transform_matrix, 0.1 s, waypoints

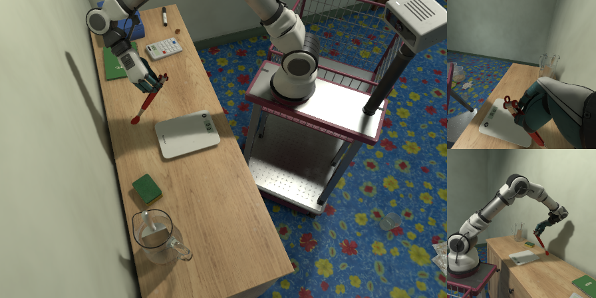R 590 -490 227, -33 33 -88, 75 66 -4, 9, tips 16 35 123, 21 59 125, 5 59 125, -12 52 119. Camera 1130 9 972, -47 -22 -86, -43 90 0
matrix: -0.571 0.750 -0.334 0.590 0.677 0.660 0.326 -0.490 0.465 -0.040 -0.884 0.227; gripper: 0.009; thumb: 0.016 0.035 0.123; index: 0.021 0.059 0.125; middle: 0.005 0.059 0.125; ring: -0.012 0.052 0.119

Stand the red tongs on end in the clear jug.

matrix: -0.536 0.783 -0.315 0.610 0.686 0.622 0.378 -0.478 0.492 -0.013 -0.871 0.245; gripper: 0.000; thumb: 0.022 0.068 0.106; index: 0.020 0.034 0.113; middle: 0.004 0.050 0.120; ring: -0.012 0.051 0.119
